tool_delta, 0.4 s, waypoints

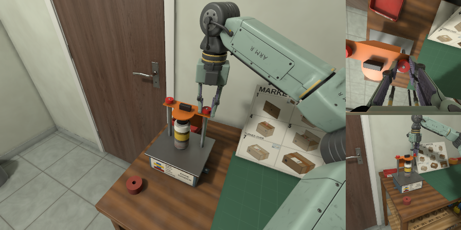R 108 286 441, 0 100 0, 97 0 -22, 27. Base. Head 22 35. Camera 544, 0 58 82, 100 0 0

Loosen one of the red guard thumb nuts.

R500500500500500390491 B500500500 E499500
